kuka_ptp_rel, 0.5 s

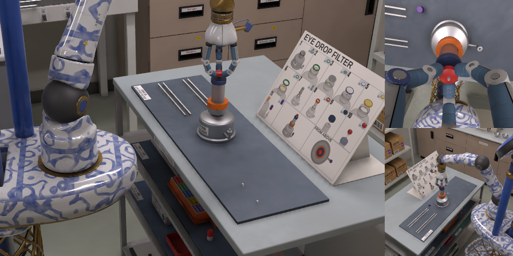R joints -50 23 -33 92 14 69 112, 481 199 211, 0 1 -100, -15 -99 -1, 19, tips 0 -17 145, 14 9 145, -15 9 145. Torso joints 487. Base. Camera 103 -1398 949, 16 86 -49, 98 -17 2

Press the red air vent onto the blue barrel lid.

PTP_REL {A1 0.40, A2 1.14, A3 0.45, A4 1.18, A5 0.69, A6 -2.08, A7 -0.54}
GRIP(18.8)
SET_index({index_x 0.9, index_y -1.0, index_z -1.2})
SET_middle({middle_x -0.8, middle_y 1.2, middle_z 0.7})
